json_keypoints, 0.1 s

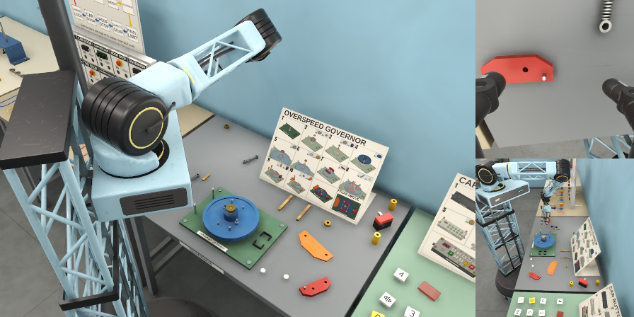R 110 464 68, 1 -1 -100, 47 -88 1, 107, tips 0 -66 176, 30 125 157, 0 64 178, -30 125 157. Base. Camera 132 -741 1151, 17 73 -66, 97 -22 0
{"arm": {"points": [109.5, 465.1, 187.9, 80.0, 519.7, 67.1, 140.3, 407.7, 68.8], "thumb": [0.0, -66.4, 176.3], "index": [30.3, 124.5, 156.9], "middle": [0.0, 64.1, 178.1], "ring": [-30.3, 124.6, 157.0]}, "base": [0.0, 0.0, 0.000]}

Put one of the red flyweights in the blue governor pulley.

{"arm": {"points": [84.6, 493.1, 178.7, 50.1, 546.7, 58.7, 119.6, 439.8, 58.8], "thumb": [0.0, -66.9, 176.2], "index": [30.3, 124.6, 156.9], "middle": [0.0, 64.5, 178.0], "ring": [-30.3, 124.0, 157.0]}}
